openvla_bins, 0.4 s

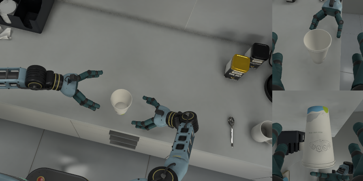R 25 92 1250, -80 -14 58, -40 85 -34, 103, tips 19 -59 131, 19 59 131, -19 60 131, -19 -59 131. L -150 -1 1106, 87 19 45, -5 95 -31, 112, tips 19 66 131, 19 -66 131, -19 -67 131, -19 66 131. Camera 1283, 7 -34 -94

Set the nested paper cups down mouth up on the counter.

136 130 123 128 128 128 236 128 128 128 128 128 128 128 128 128 128 128 128 128 128 128 128 128 128 255 128 128 128 128 128 128 128 128 128 128 128 128
